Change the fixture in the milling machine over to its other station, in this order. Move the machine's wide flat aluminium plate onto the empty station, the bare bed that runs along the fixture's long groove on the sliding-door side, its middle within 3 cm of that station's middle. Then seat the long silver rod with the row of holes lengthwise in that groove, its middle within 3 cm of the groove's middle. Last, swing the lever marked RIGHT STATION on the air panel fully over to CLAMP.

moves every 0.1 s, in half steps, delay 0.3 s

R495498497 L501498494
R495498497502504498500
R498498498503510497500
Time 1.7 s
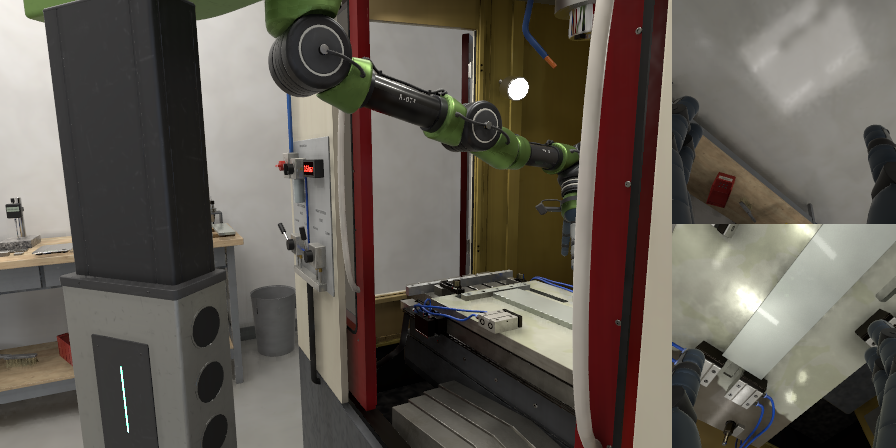C509 R636560500500600500540500592126t500425646i512574647m488574647e567483481 L324560637500600500460500408126t500575645i512426647m488426647e357482573

R498500502507522494500
R504500507510536491500
R507502513514554489500
R510502516517570486500e505500487
R513504520521580485500e502514483
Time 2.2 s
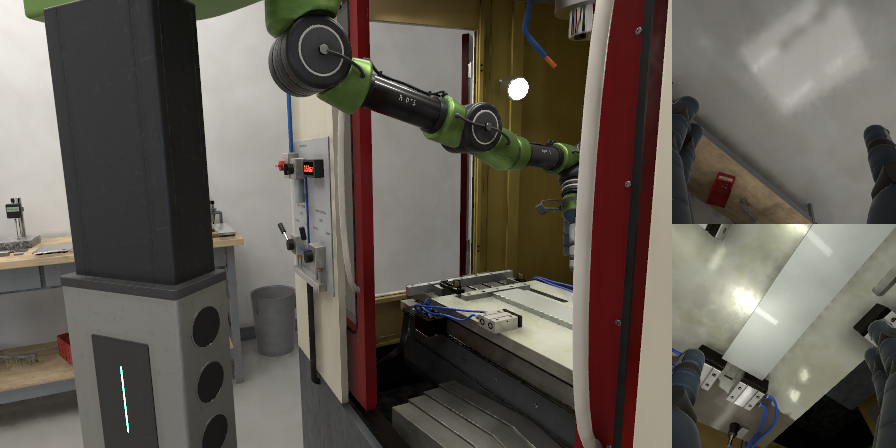C509 R637560501502600502547497588126t500425646i512574647m488574647e567484480 L324560637500600500460500408126t500575645i512426647m488426647e357481573

R514506524522588487500e496524482
R514502526522590489500e498520482 L501496494
R514500526521592491500e496522484 Le502504500
R516500525521594493500e496522484
R516500525521594495500 Le503508497
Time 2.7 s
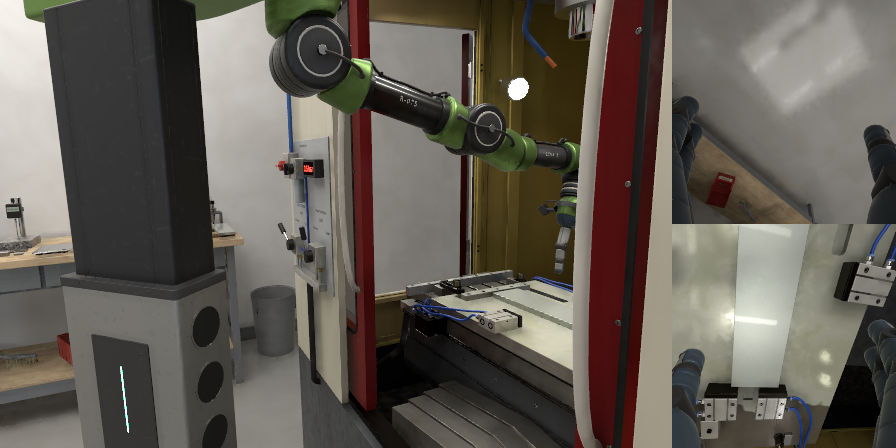C509 R641562506515598510583482553126t500425646i512574647m488574647e568485477 L324560637500600500460500408126t500575645i512426647m488426647e357481574

R516498527522594499500
R514498527521592501500
R514494527522592505500
R514494526524592507500
R516492523525592509500
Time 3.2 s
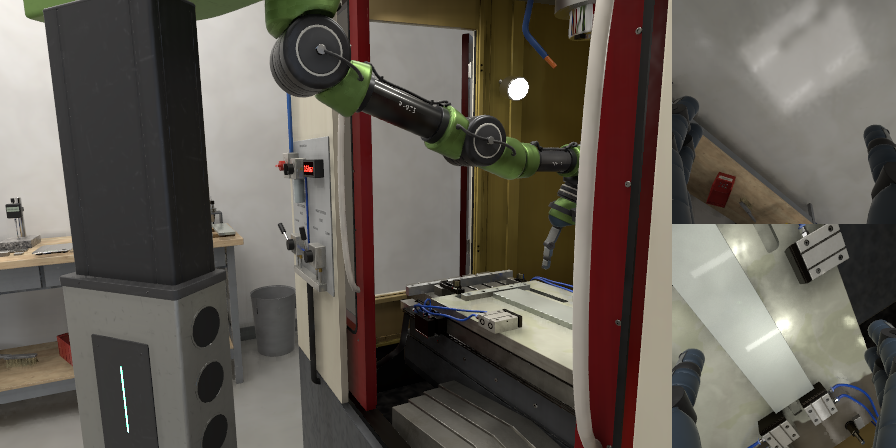C509 R645562512526596510596475489126t500425646i512574647m488574647e567491474 L324560637500600500460500408126t500575645i512426647m488426647e357481573

R514492524525590511500
R513492522525584511500
R508492519523572509500
R507492515518556508500
R504494509514540507500
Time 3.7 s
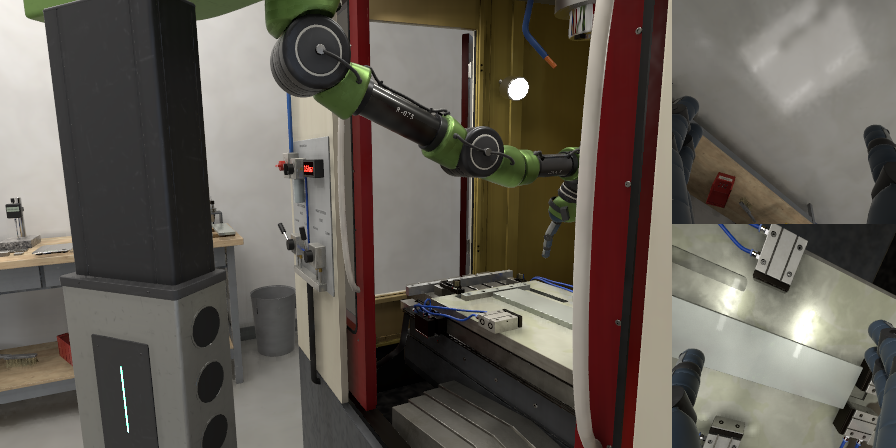C509 R648561517526596507570486430126t500425646i512574647m488574647e565496472 L324560637500600500460500408126t500575645i512426647m488426647e357481573

R503496505509524504500
hold
R498498498
hold
hold
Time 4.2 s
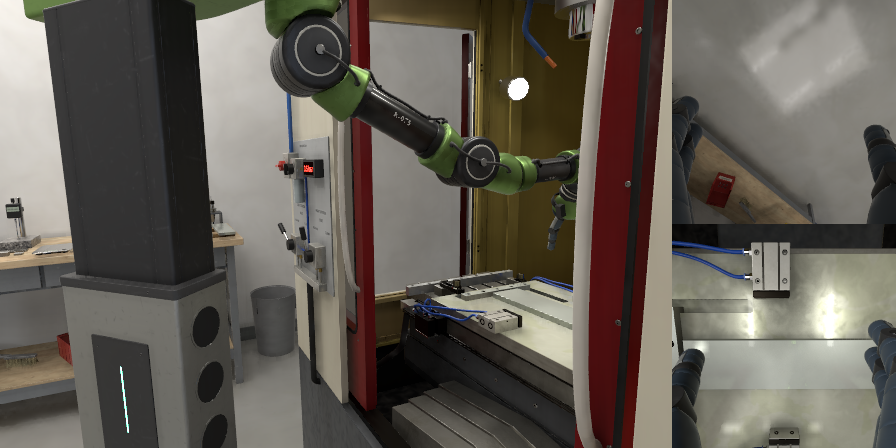C509 R650560520524597509544498410126t500425646i512574647m488574647e563501470 L324560637500600500460500408126t500575645i512426647m488426647e357481574

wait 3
R497498497
R497496497
hold
hold
R497498497
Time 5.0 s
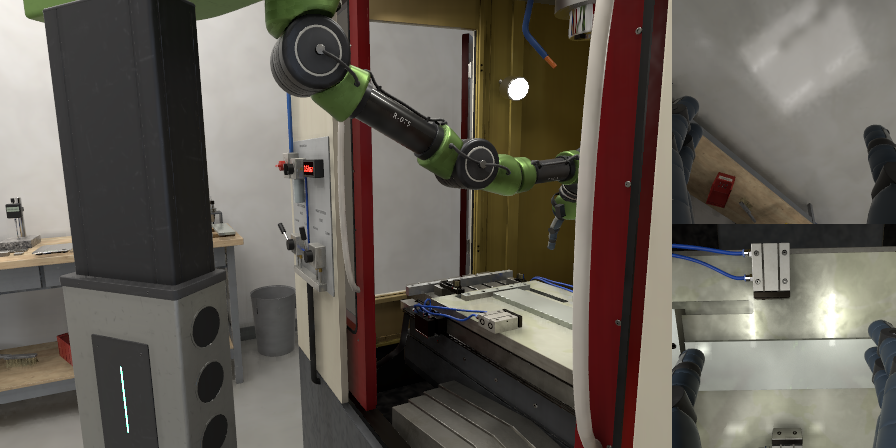C509 R650560520524597509543498410126t500425646i512574647m488574647e562502470 L324560637500600500460500408126t500575645i512426647m488426647e357481574

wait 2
L501498494e502508498
R500506498e500506502 L501506494e502516498
R500520498e500520502 L501522494e502530500
R500538498e500536502 L501540494e502542500
R498556498e500548502 L501556494e502552502
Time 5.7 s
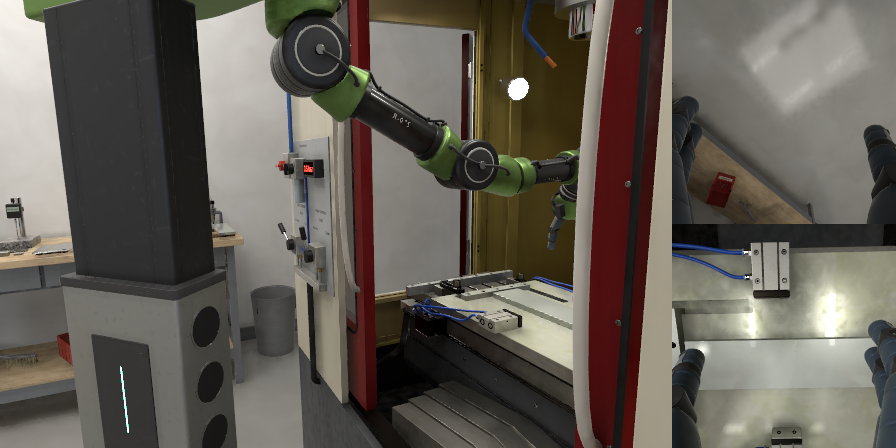C509 R650560520524597509543498410126t500425646i512574647m488574647e562502470 L324560637500600500460500408126t500575645i512426647m488426647e357481574

R498568498e500554502 L501568494e502556502
R498572498e500556502 L501570494e502558502
R498568498e500556502 L499566496e502560500
R499562496e500556502 L499562496e502560500
R499558496e500558502 L499558496e502560500
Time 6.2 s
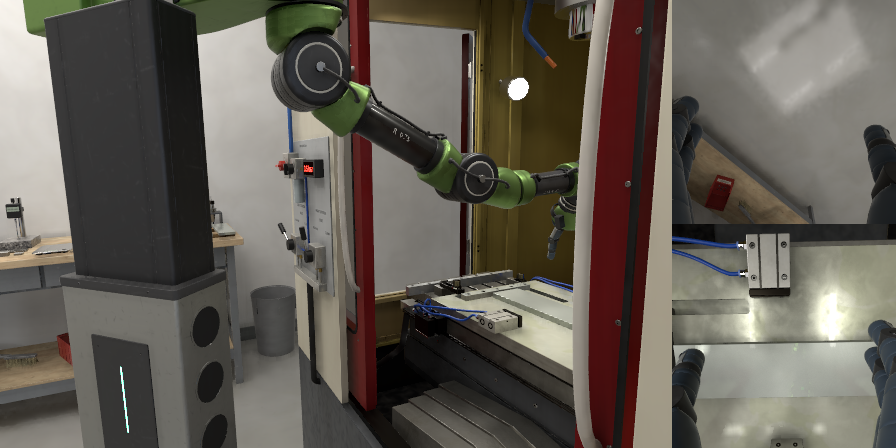C509 R650568520524597509543498410126t500425646i512574647m488574647e562510470 L324569637500600500460500408126t500575645i512426647m488426647e357489573

R499558496e500556502 L501558496e502560500
R498558498e500558502 L501558496e502562500
R498552498e500558502 L501552496e502562500
R498538498e500550502 L499538496e502556500
Re500530502 Le502536500
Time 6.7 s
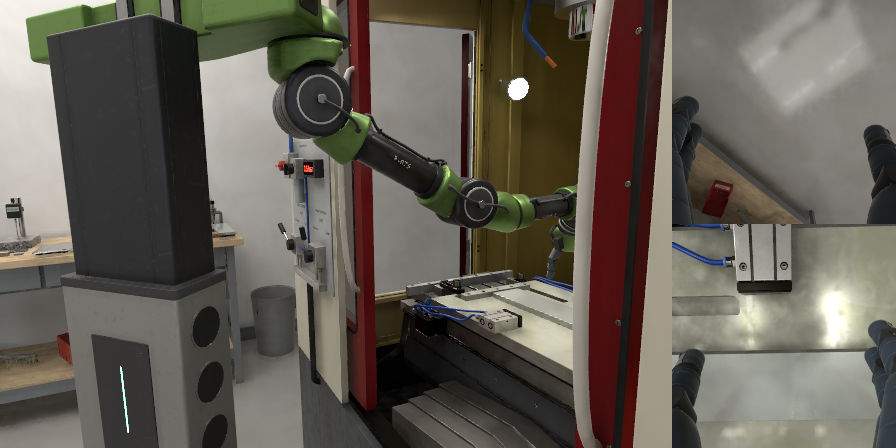C509 R650582520524597509543498410126t500425646i512574647m488574647e562523470 L324582637500600500460500408126t500575645i512426647m488426647e357502574

hold
hold
L500500492
hold
hold
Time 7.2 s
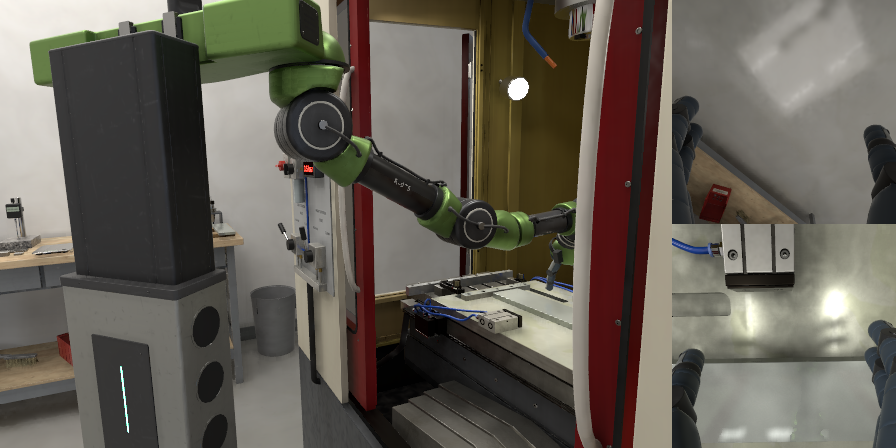C509 R650589520524597509543498410126t500425646i512574647m488574647e562532470 L324590637500600500460500408126t500575645i512426647m488426647e357511573

R500500498
R500506498500502500500
R502514498
R504528499498502502500
R503538497499500504500
R497536497499500504500
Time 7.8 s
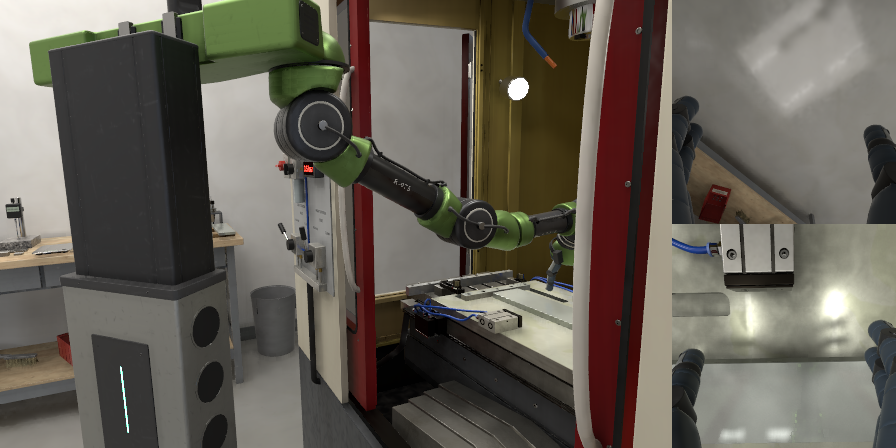C509 R650589520524597509543498410126t500425646i512574647m488574647e562532470 L324590637500600500460500408126t500575645i512426647m488426647e357511573

R488526492499500504500
R475514487
R462506484
R450502481
R437500475
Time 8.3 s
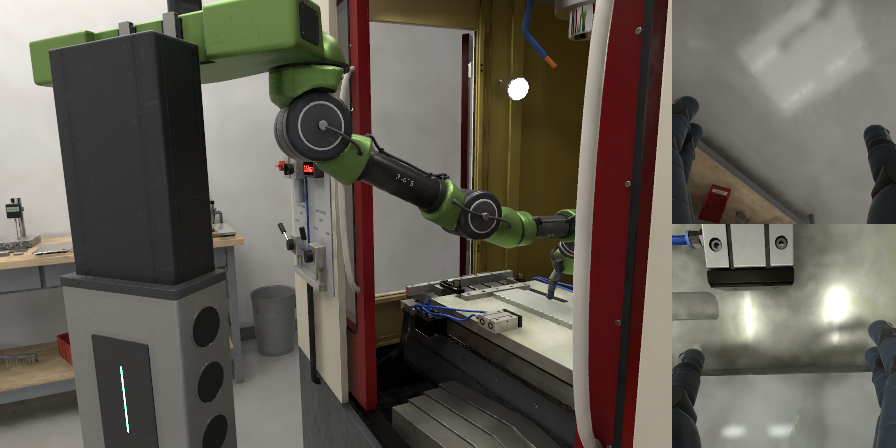C509 R650596520522597508542498409126t500425646i512574647m488574647e564528470 L324590637500600500460500408126t500575645i512426647m488426647e357511574

R425500470
R421500467498500502500
R421500469
R430500471499502504500
R444500478 L501498494
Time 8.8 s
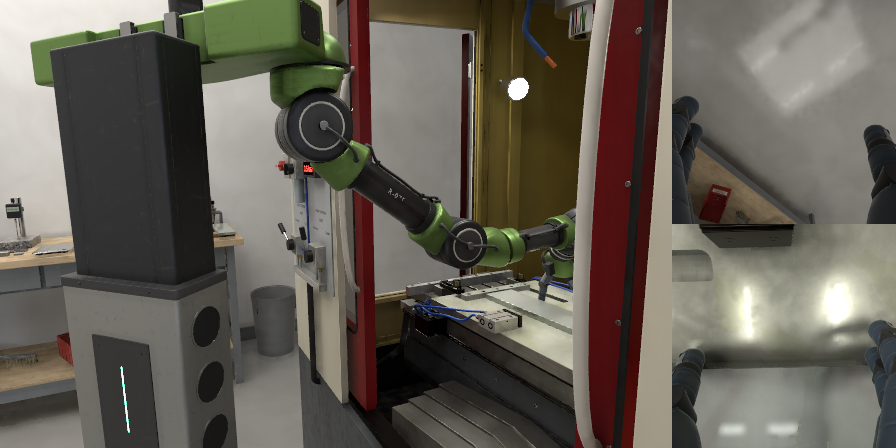C509 R641596516522597508542498409126t500425646i512574647m488574647e555543467 L324590637500600500460500408126t500575645i512426647m488426647e357511574

R459500483
R475500489498500502500
R486500493
Rt500499500
hold
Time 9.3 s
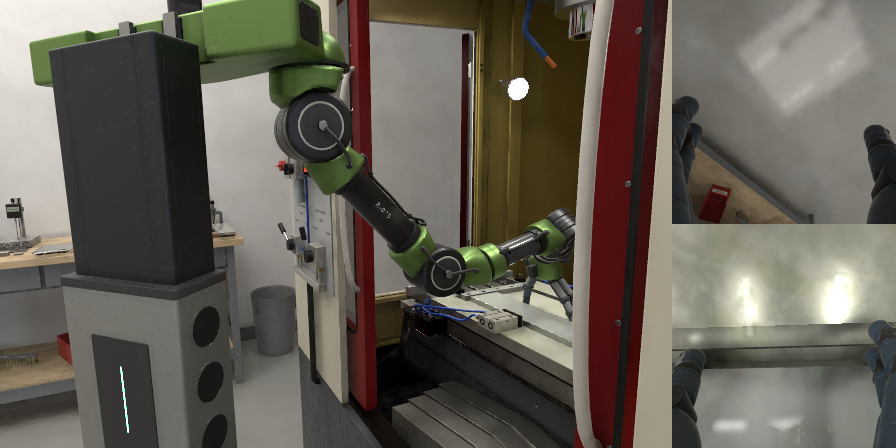C509 R629596512521598508542499409126t500425646i512574647m488574647e544555463 L324590637500600500460500408126t500575645i512426647m488426647e357511574

Rt500499499
hold
R498498498t500508500i500492500m500492500 L505502497503498497500t500491500i500509500m500509500
R498494500t500512500i500488500m500488500 L515508501507496494500t500488500i500512500m500512500
R503484505500502502500t500512500i500489500m500488500 L531520511513492487500t500489500i500511500m500511500
R511474514t500511500i500490499m500488500 L554536521524488478500t500489499i500511499m500511499
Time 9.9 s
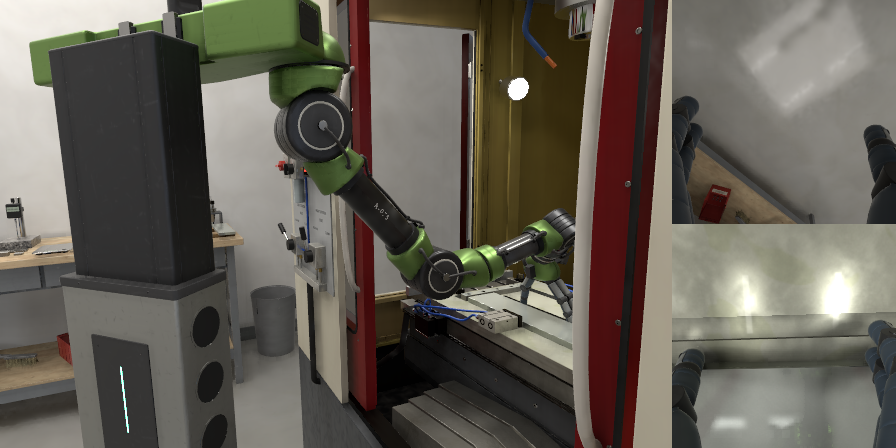C509 R628596511520598507542498409126t500425645i512574647m488574647e543555463 L324590637500600500460500408126t500575645i512426647m488426647e357511573

R519460522502504502500t500511500i500489500m500488500 L580550529536484469500t500489500i500511500m500511500
R527446531502506500500t500512500i500489500m500488500 L601560528545478463500t500489500i500511500m500511500
R528438543502506502500t500511500i500488500m500488500 L617556518550476460500t500488500i500512500m500512500
R525432556502506502500t500511500i500489500m500488500 L630544503552472457500t500488500i500512500m500512500
R512438571t500512500i500489500m500488500 L642526482549470456500t500489500i500512500m500512500
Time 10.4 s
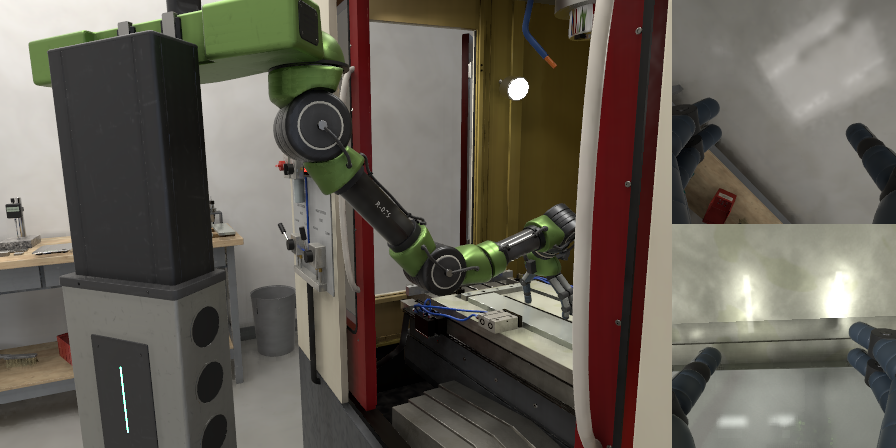C509 R629593513519598507541499409099t500441646i512557647m488558647e546553464 L332595641510599511466514407098t500558646i512443647m488443647e358523569

R497450585500504500500t500512500i500488500m500488500 L649506462545470455500t500488500i500512500m500512500
R479464597t500501500i500499500m500499500 L653488443539470454500t500496500i500503500m500503500
R466476602500502500500t500514498i500488499m500488499 L651474427531472454500t500484497i500512498m500512498
R458482606t500503500i500497500m500497500 L644462414523474456500t500498500i500501500m500501500
R455486607t500510498i500492499m500492499 L639452407515476456500t500485497i500512498m500512498
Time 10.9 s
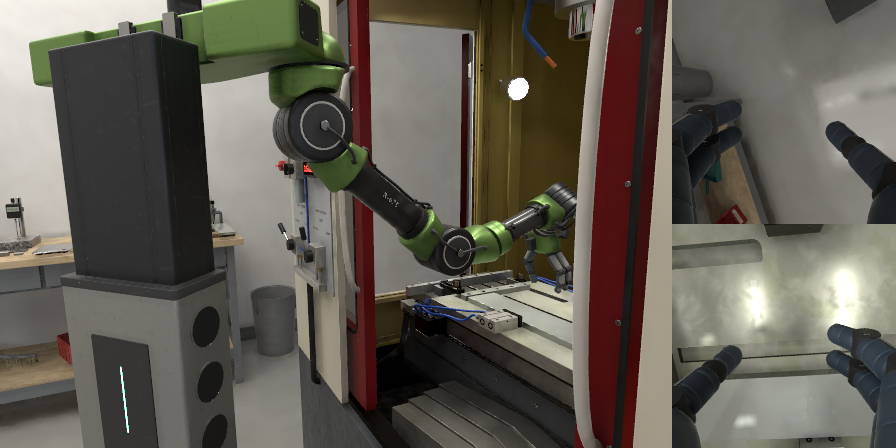C509 R633581525519598508538500407065t500459646i512541647m488540647e552545471 L359603642530583547493550414064t500541646i512460647m488460647e367553548

R453488607t500499500i500499500m500500501 L634446402509480457500t500503501i500499501m500499501
R453488607 L628442397505484458500
R450488606502500498500t500497501i500501500m500501500 L624440394501486461500
R450488606 L621438390497488462500
R450488604 L618436389495490462500
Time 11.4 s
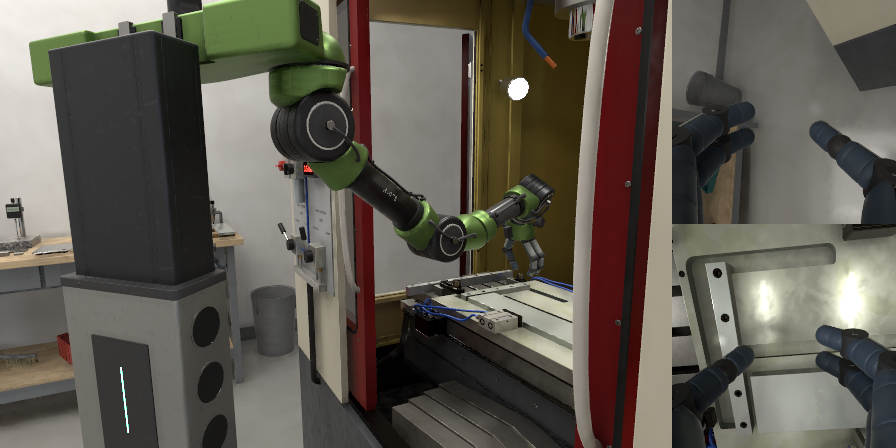C509 R626578547519598507537500407048t500468644i512533646m488533646e550541482 L388596626541564565525561424041t500528644i512470646m488470646e378571521

R450488604503500497500 L616434389493492461500
R448488604503500495500 L612430390491492461500
R447488602503500495500 L610428389487494460500
R445488603503500495500 L610426389487496460500
R447490600503500495500 L609422391486496458500
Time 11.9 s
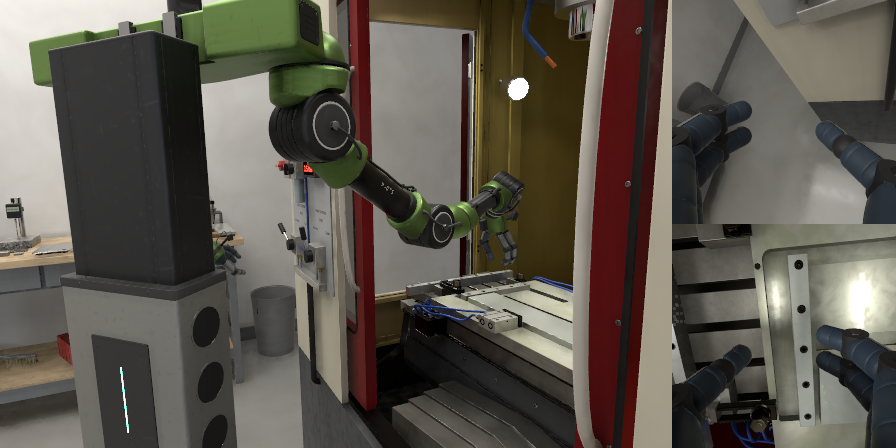C509 R617576568519598507537500407052t500465645i512534646m488533646e546536493 L413583605549553569546550427051t500535645i512466647m488466647e384577499

R448490596503500495500 L607418394484496458500
R453490589503500495500 L607414396482496457500
R458490577503500495500 L603418405482498457500
R463490564 L596424419482498459500
R472492547501500496500 L580436437484500465500
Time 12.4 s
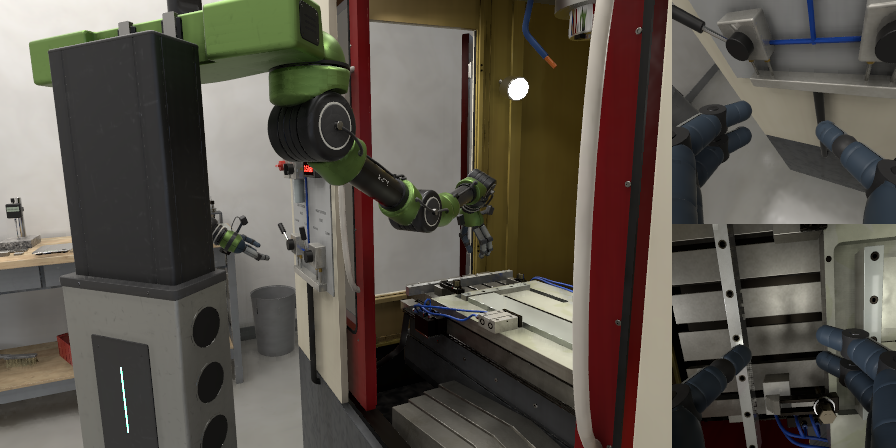C509 R607574589522597509537500407052t500465645i512534646m488533646e542528504 L436568583559545567561529426051t500535645i512466647m488466647e384577482

R479494534 L560452456487500472500
R486496520 L537470473
hold
L507494494499500494500
hold
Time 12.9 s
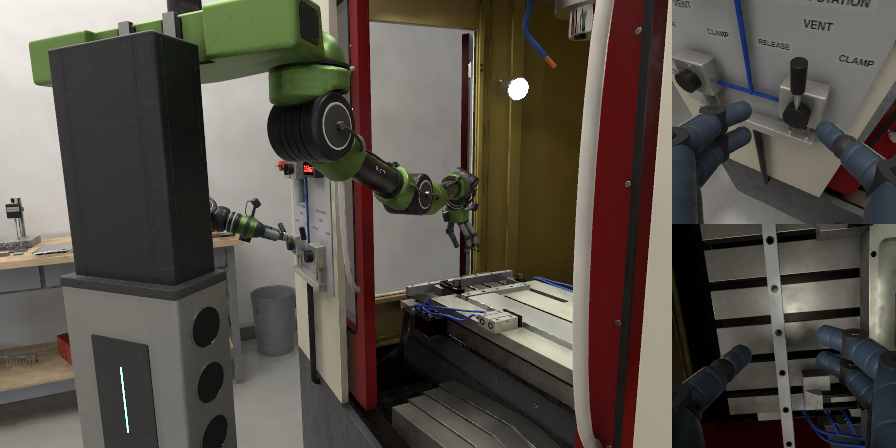C509 R600573602525596509537500407052t500465645i512534646m488533646e539519512 L455553567568536563566504425051t500535645i512466647m488466647e380577475

hold
hold
hold
hold
L498498498
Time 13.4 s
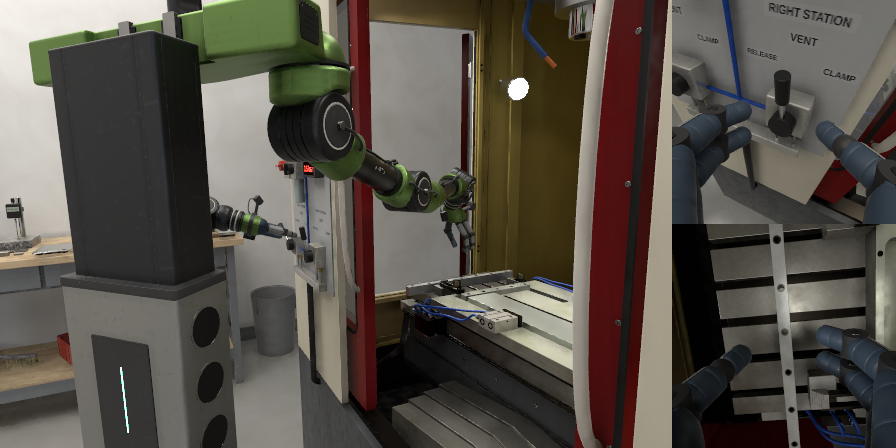C509 R599573604525596510537500407052t500465645i512534646m488533646e539518513 L457552566570534563567500425051t500535645i512466647m488466647e380576474

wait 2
R498500498 L497502497
R498512498e502508502 L497514497e500514502
R498530498e502526502 L498532498e501532504
R497550497e500544502 L498550498e501548504
R497564497e502550502 L498564500e500556500
R498566498e502552502 L498568498e500556498
R498564498e502554502 L498566498e500558498
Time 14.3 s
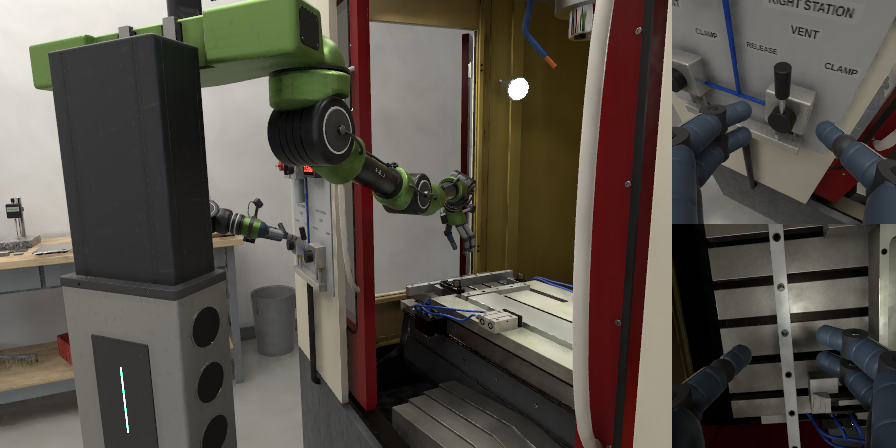C509 R600576604525596510537500407052t500465645i512534646m488533646e539520513 L457555566570534563567500425051t500535645i512466647m488466647e379578474

R497556497e500554502 L498560498e501560504
R497554497e500556500 L498554498e503560505
R497544497e500556500 L498544498e505560511
R498528498e500540502 L498530498e505544511
R498512498 Le504526509
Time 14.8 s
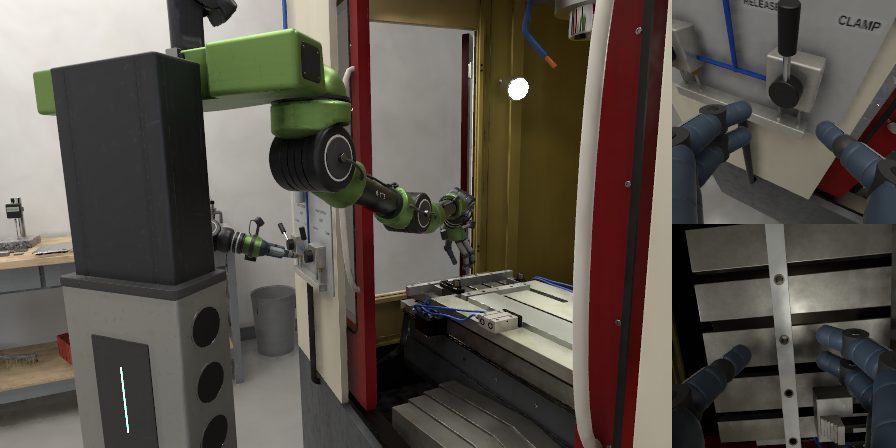C509 R600589604525596510537500407052t500465645i512534646m488533646e539531513 L457568566570534563567500425051t500535645i512466647m488466647e379590473

hold
hold
hold
hold
R498506498502500500500t500502500i500499500m500499500
R500514498t500505500i500495500m500496500
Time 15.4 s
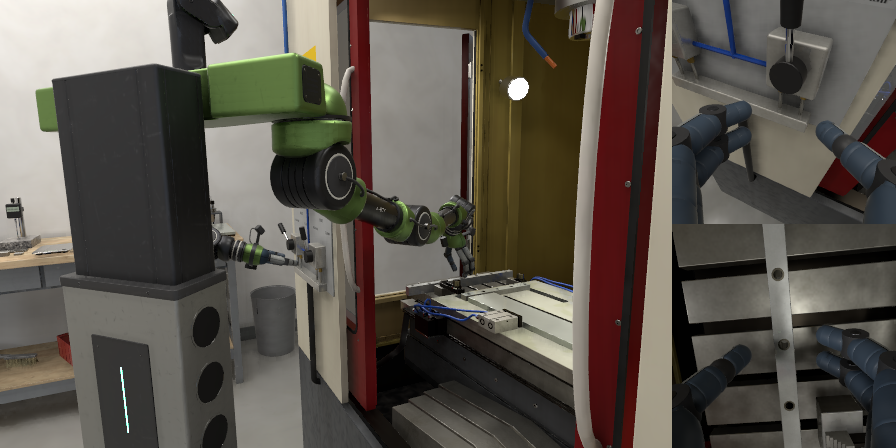C509 R600594604525596510537500407052t500465645i512534646m488533646e539539513 L457573566570534563567500425051t500535645i512466647m488466647e380598474

R500526498502498498500
R502534500t500505500m500496500
R500534500501500496500t500505500i500495500m500496500
R500526500t500505500m500496500
R498516498502500498500i500496500m500496500
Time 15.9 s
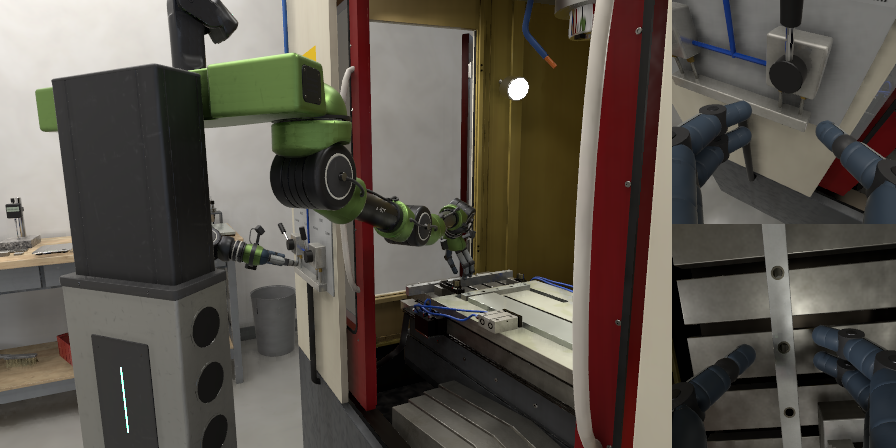C509 R600597604526596510537500407044t500469645i512530646m488531646e539539513 L457573566570534563567500425051t500535645i512466647m488466647e380598474

Rt500504499
Rt500513496i500490498m500491498
Rt500503499i500498500m500498500
Rt500497501i500501500
Ri500504501m500503501
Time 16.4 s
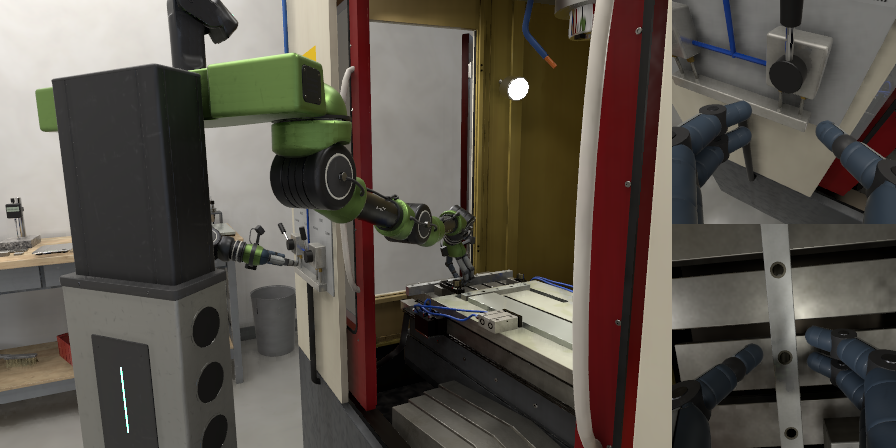C509 R600602604527596511537500407033t500475645i512525646m488526646e539538513 L457573566570534563567500425051t500535645i512466647m488466647e380598474

Rt500502502i500497501m500497501
Rt500504501i500496501
R498496498t500505500
Rt500506500i500494500m500495500
Rt500506500i500494500m500495500
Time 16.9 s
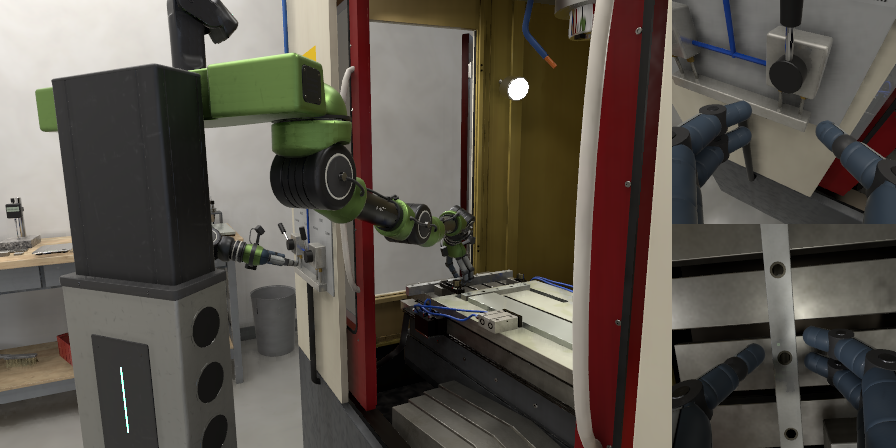C509 R600602604527596511537500407028t500477646i512522647m488523647e539538513 L457573566570534563567500425051t500535645i512466647m488466647e380598474

Rt500505500i500494500m500495500
Ri500499500m500494500
Rt500513494i500489495m500490496
Rt500525486i500479490m500481491
Rt500534479i500472486m500473486
Rt500532480m500474487 L498498498
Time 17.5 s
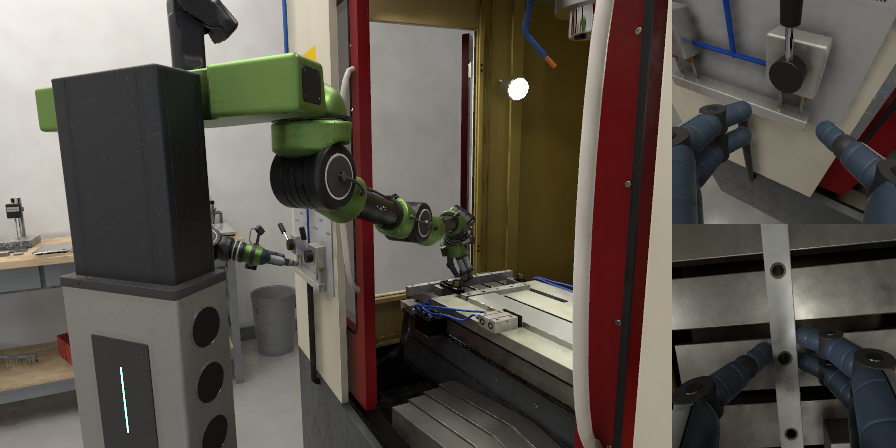C509 R600602604527596511537500407016t500484646i512517648m488517648e540537514 L457573566570534563567500425051t500535645i512466647m488466647e380598474

hold
R495494497i500472486
R495492497
hold
hold
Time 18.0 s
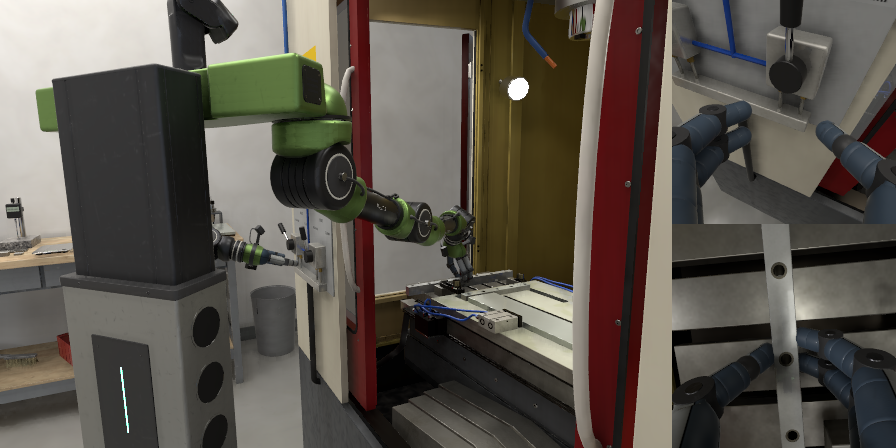C509 R601602605527596511537500407012t500487644i512516646m488516646e540537514 L457573566570534563567500425051t500535645i512466647m488466647e380598474

R495492495
hold
hold
R495490497
R495486497e501484504 L498492498e501494504
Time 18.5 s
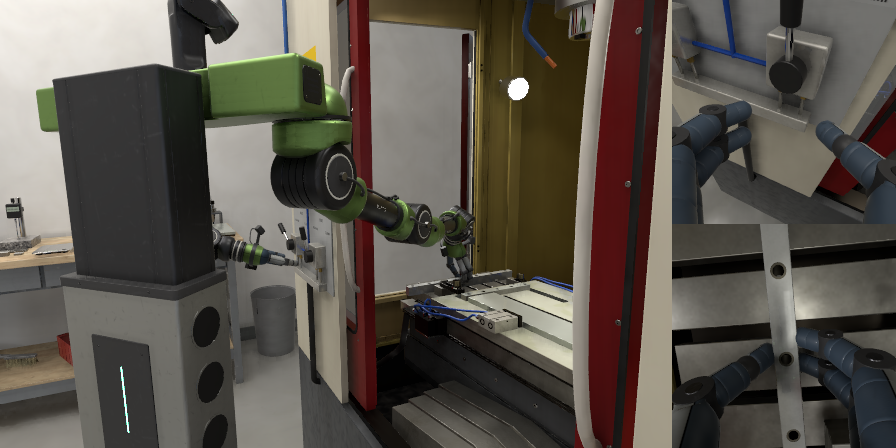C509 R600602605527596511537500407012t500487644i512516646m488516646e539538513 L457573566570534563567500425051t500535645i512466647m488466647e380598474

R495474497e501472504 L498480498e501480506
R495458497e501456504 L498464498e501464504
R495440497e500446502 L497448497e503454505
R495422495e500448500 L497434497e505448511
R495424495t500530482m500473486e500444500 L497434497e505446511
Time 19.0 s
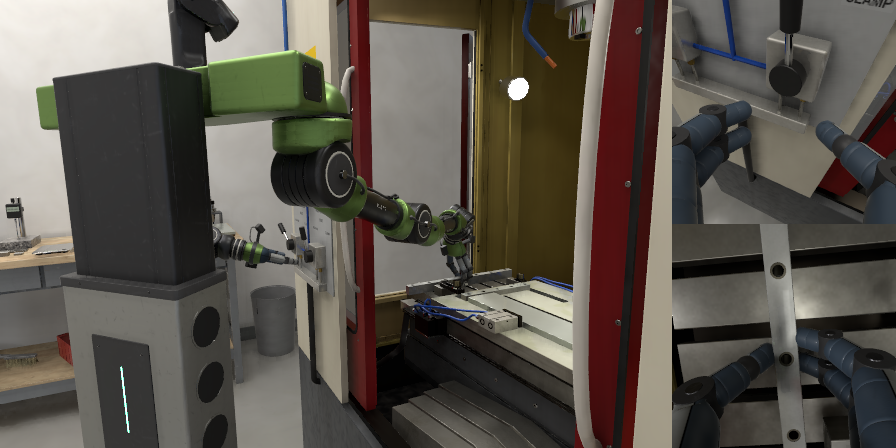C509 R600601605527596511537500407012t500487644i512516646m488516646e539538513 L457571566570534563567500425051t500535645i512466647m488466647e380597474

R495428495e500442502 L496436499e504446509
R495434497e500438502 L496442499e504446507
R495438497e501438504 L498446498e501446504
R495440497e501438504 L498446498e501446504
R497438497e501438504 L497444497e501446504
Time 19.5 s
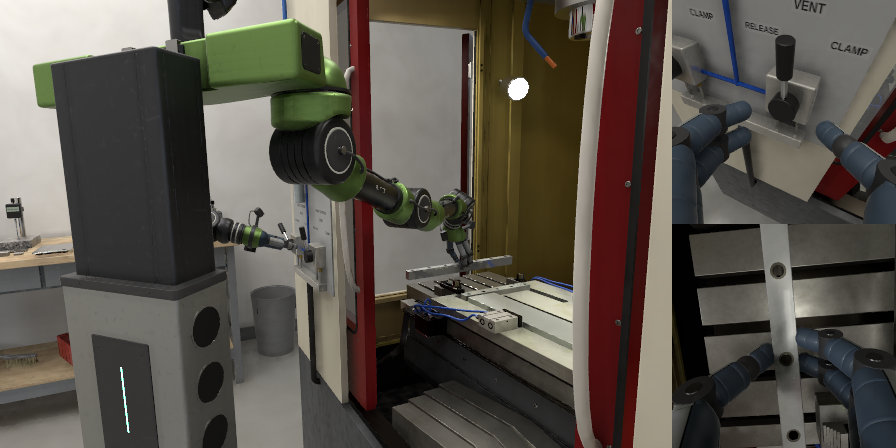C509 R600588604527596511537500407012t500486644i512516646m488516646e539529513 L457559566570534563567500425051t500535645i512466647m488466647e380587475

R497438497e501438504 L497446497e501446504
R497440497e501438504 L497446497e501446504
R495440495e500440502 L498446498e501446506
R495442495e500438502 L496448499e501446504
R495448495e501436504 L496454499e500444498
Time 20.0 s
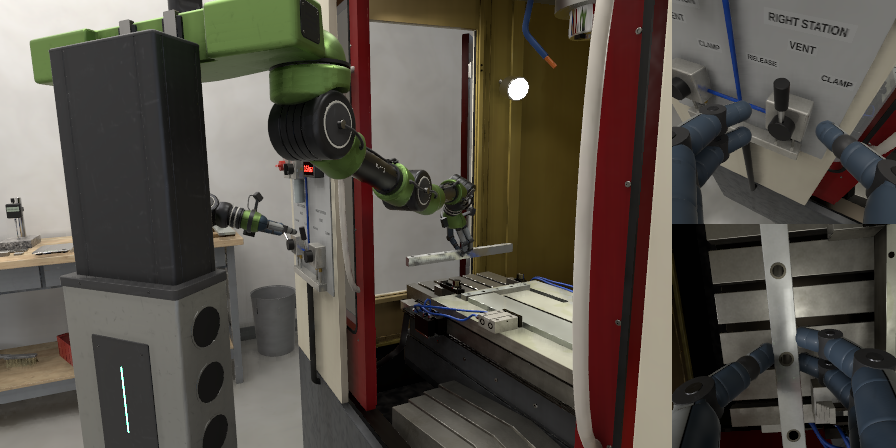C509 R600577605527596511537500407012t500486644i512516646m488516646e539518513 L457548566570534563567500425051t500535645i512466647m488466647e380576475

R495462497e501444504 L495468497e499456496
Re503460505
R495486497
hold
L498498498
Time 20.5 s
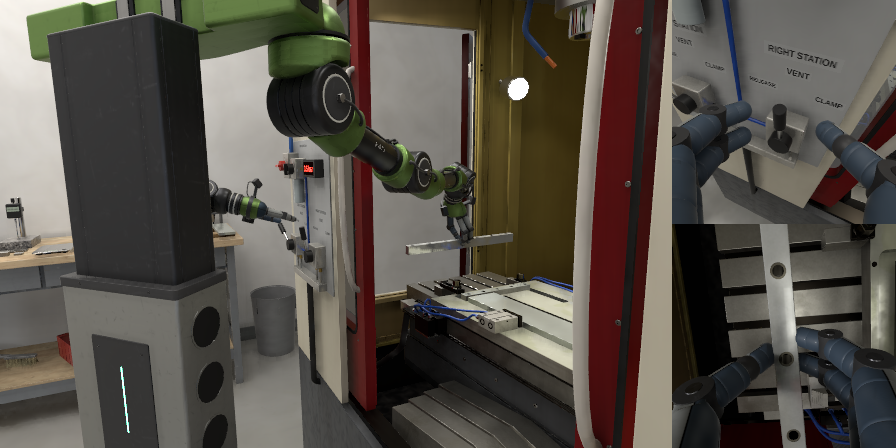C509 R600568605527596511537500407012t500486644i512516646m488516646e539507513 L457539566570534563567500425051t500535645i512466647m488466647e380565475

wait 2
R496494484500494498500
R501496469499488496500
R510500444497474495500
R522504423496462493500
R533510400494448491500
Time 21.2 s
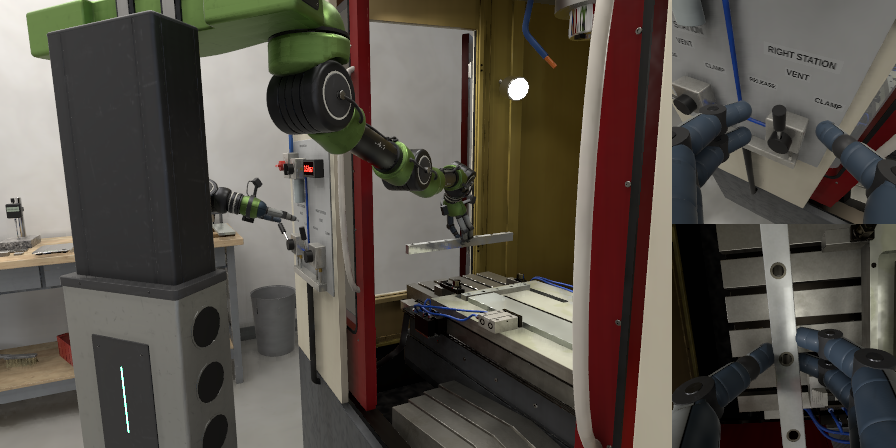C509 R600568604527596511538500407012t500486644i512516646m488516646e539506513 L457539566570534563567500425051t500535645i512466647m488466647e379564474

R543514383491438490500
R549516374491432488500
R553516371491428486500
R555518371491428486500
R557518370491428486500
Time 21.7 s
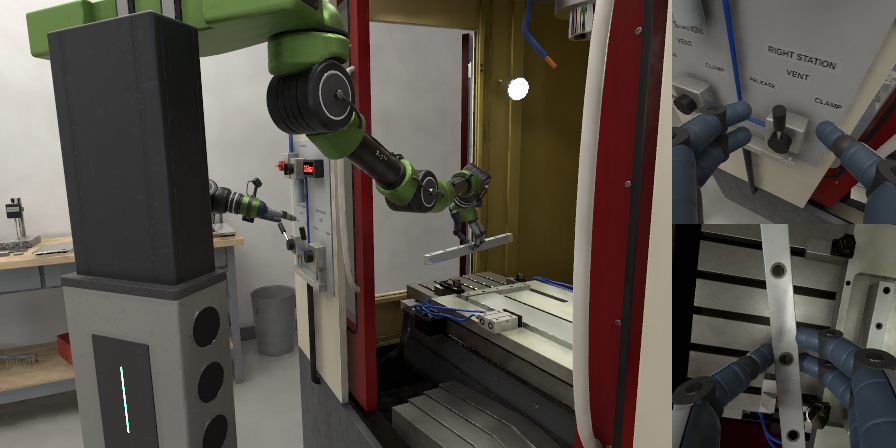C509 R606570589529595516561495421012t500486644i512516646m488516646e541519503 L457539566570534563567500425051t500535645i512466647m488466647e379564474

R559516370491428486500
R559516370491428488500
R558518368491428488500
R557518364491430490500
R554520360494436491500
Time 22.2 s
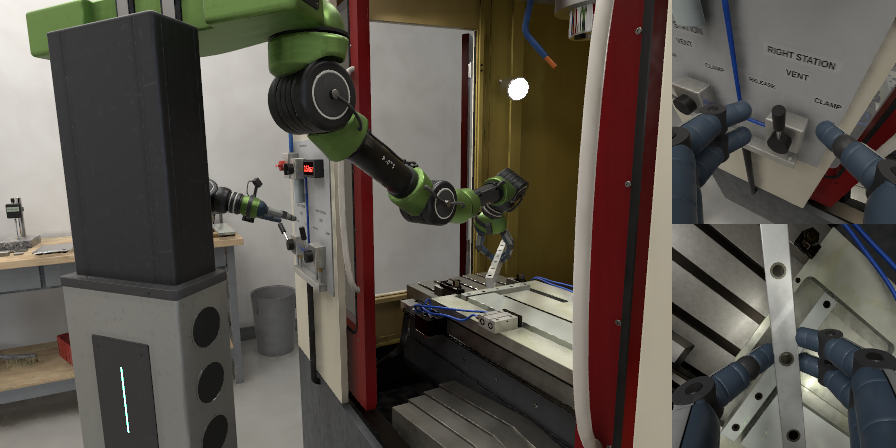C509 R618575564529593524590483460012t500486644i512516646m488516646e548523491 L457539566570534563567500425051t500535645i512466647m488466647e380564474

R550520361495442495500
R542520361496450499500
R533518365497458503500
R522518364495466507500
R511520368494470512500
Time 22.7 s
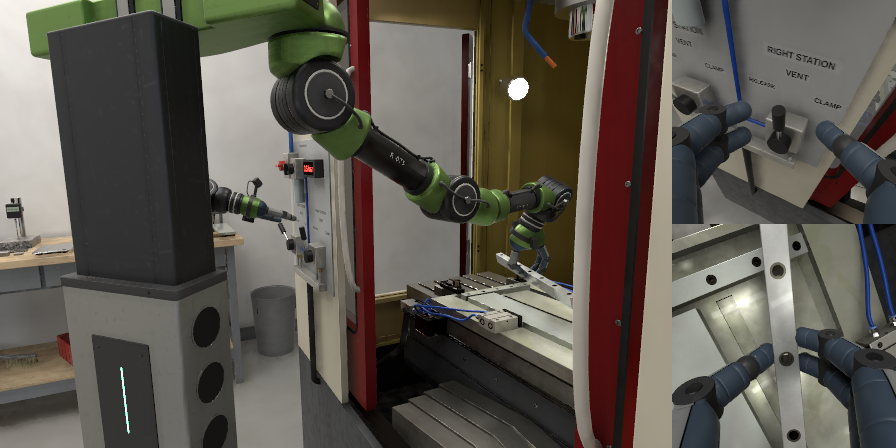C509 R630581537522592532597475506012t500486644i512516646m488516646e557520480 L457539566570534563567500425051t500535645i512466647m488466647e380564474

R505524386497478507500
R500532410498484500500t500529483m500472485
R497534441501490496500
R494528466
R492516483
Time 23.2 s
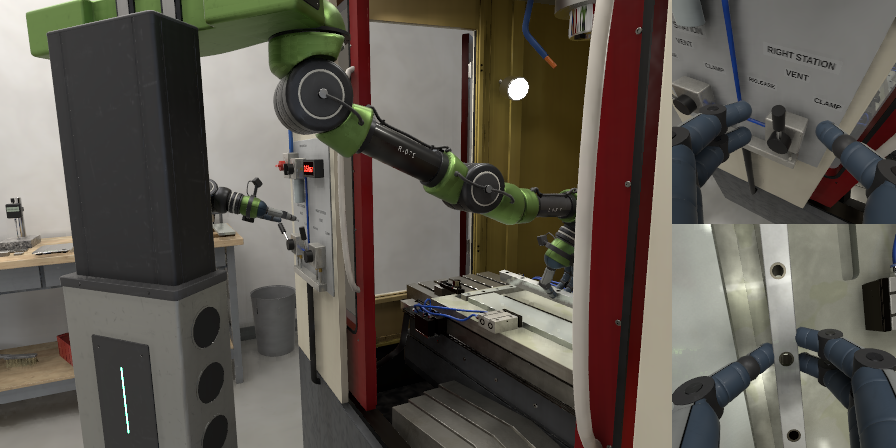C509 R635586511509593534593480531012t500486644i512516646m488516646e565514470 L457539566570534563567500425051t500535645i512466647m488466647e380564474

R494504493500498498500
hold
R495494497
hold
hold
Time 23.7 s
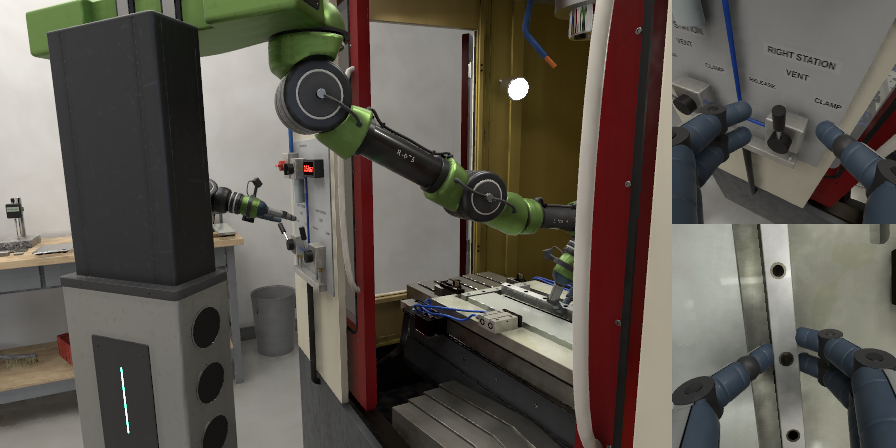C509 R635592503509593535591478535012t500486644i512516646m488516646e564518466 L457539566570534563567500425051t500535645i512466647m488466647e380564474

R498496498
R498498498500502498500
R498498500
R498500500
hold
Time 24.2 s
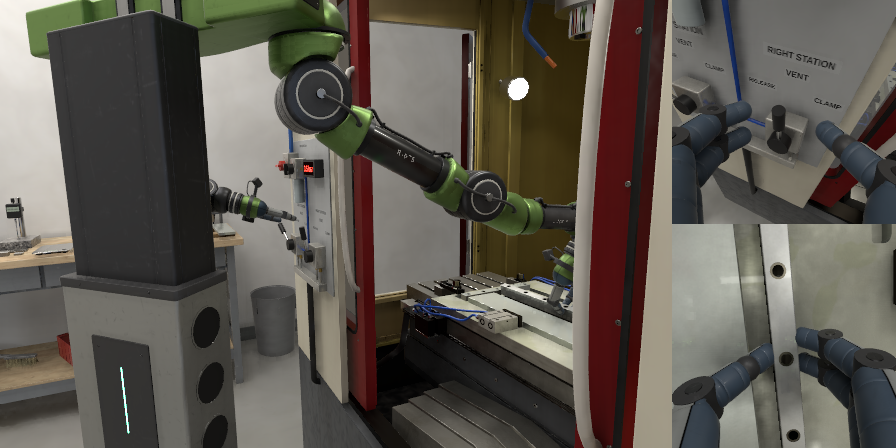C509 R635593503509593535591478535012t500486644i512516646m488516646e565517466 L457539566570534563567500425051t500535645i512466647m488466647e380564474

R498498498
R495498497
R495498497
R493498497
R490496500
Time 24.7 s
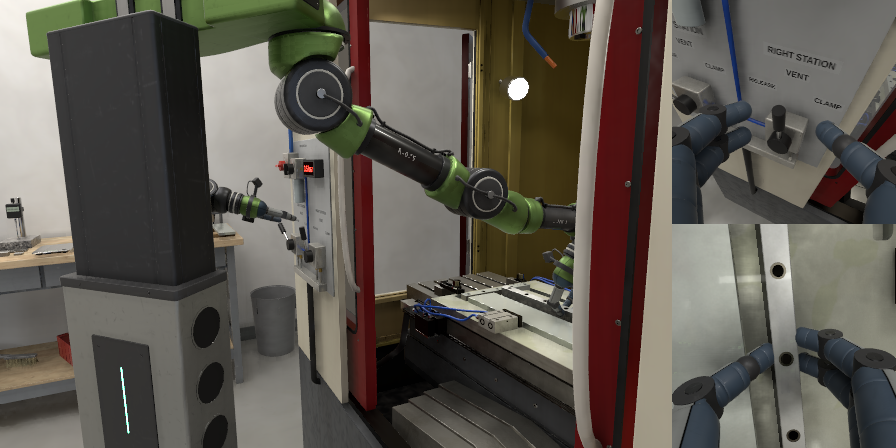C509 R635594503510593535591478535012t500486644i512516646m488516646e565516467 L457539566570534563567500425051t500535645i512466647m488466647e380564474

R488494501
R488494501
R488494501
R488494501
R491496498
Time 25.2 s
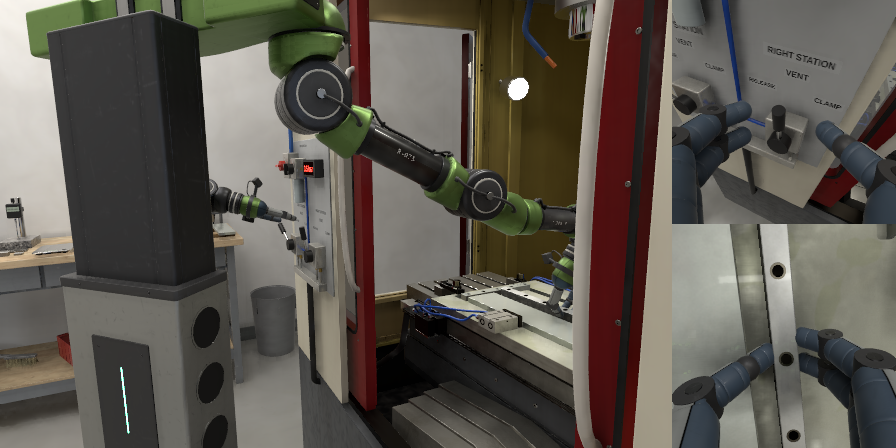C509 R635595504510593535591478535012t500486644i512516646m488516646e564517466 L457539566570534563567500425051t500535645i512466647m488466647e380564474

R495496497
R495498497502500500500
hold
R497498497
R497498497500500498500
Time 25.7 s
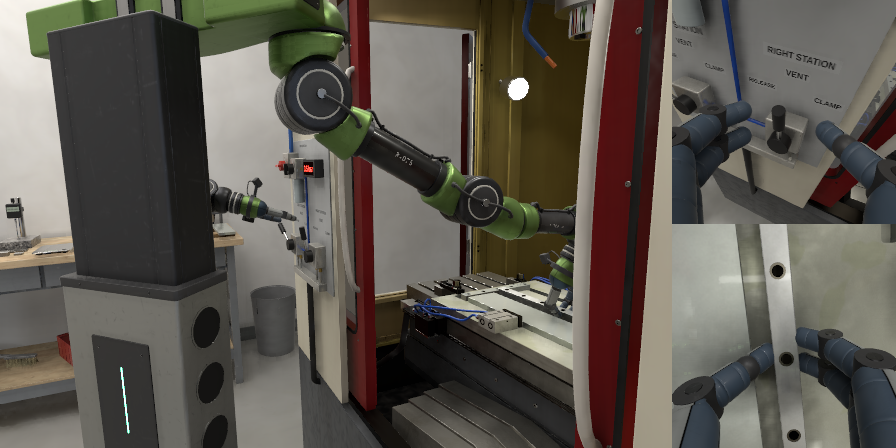C509 R634595504510593535591477535012t500486644i512516646m488516646e563520466 L457539566570534563567500425051t500535645i512466647m488466647e380564474

hold
hold
hold
R495492497t500529484i500471485
hold
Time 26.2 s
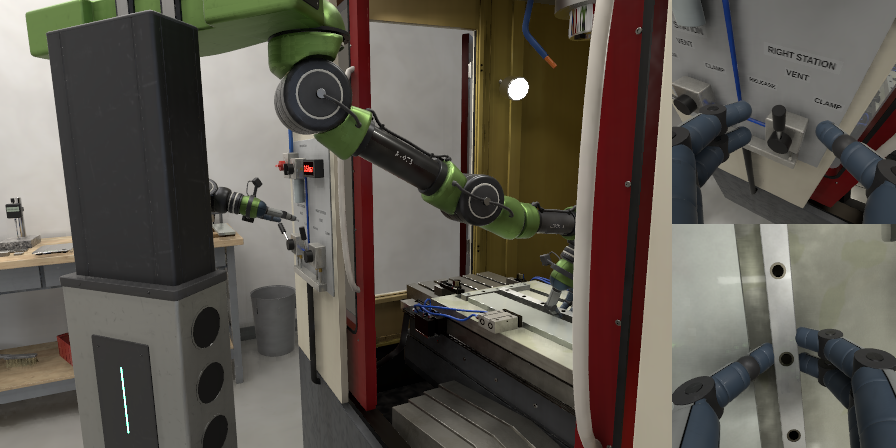C509 R634596504510593535591477535012t500487644i512516646m488516646e563519466 L457539566570534563567500425051t500535645i512466647m488466647e380564474

hold
L496498499
R496496499t500525487i500475488m500475487
Rt500511496i500489496m500489496
Rt500499500i500501500m500501500
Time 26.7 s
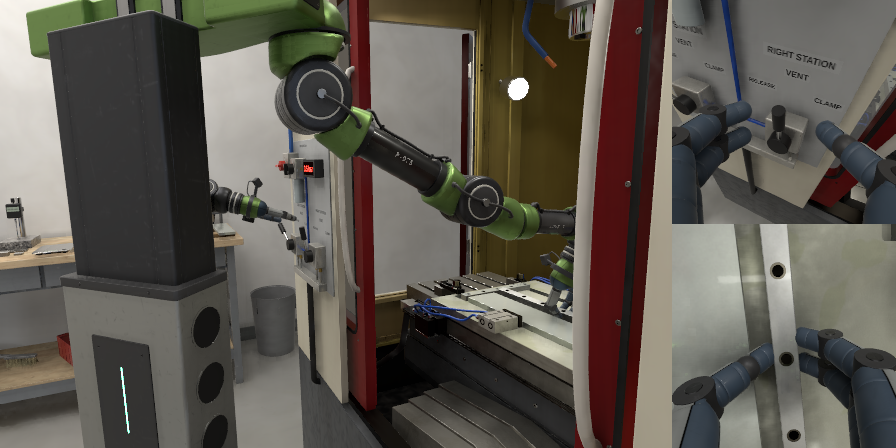C509 R634596504510593535591477535012t500486644i512516646m488516646e563520466 L457539566570534563567500425051t500535645i512466647m488466647e380564474

Rt500498500i500502500m500502500
Rt500497500i500502500m500502500
Rt500495500i500502499m500503499
Rt500492500i500503499m500503499
Rt500491501m500503499
